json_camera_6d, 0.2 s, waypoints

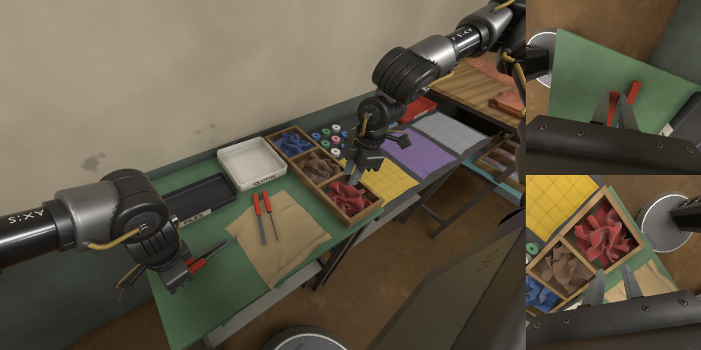R 243 2 654, -4 68 74, 13 73 -67, 29. L -194 236 540, -4 68 73, -65 -57 49, 15. Base. Camera 615, 5 -67 -74
{"right": {"position": [0.243, 0.002, 0.654], "rotation": [0.991, -0.066, 0.115, 0.126, 0.734, -0.667], "gripper": 0.029}, "left": {"position": [-0.194, 0.236, 0.540], "rotation": [-0.755, 0.461, -0.466, -0.654, -0.574, 0.493], "gripper": 0.015}, "base": [0.000, 0.000, 0.000]}

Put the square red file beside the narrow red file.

{"right": {"position": [0.243, 0.002, 0.654], "rotation": [0.991, -0.066, 0.115, 0.126, 0.734, -0.667], "gripper": 0.029}, "left": {"position": [-0.203, 0.244, 0.545], "rotation": [-0.775, 0.443, -0.451, -0.631, -0.590, 0.503], "gripper": 0.007}, "base": [0.000, 0.000, 0.000]}
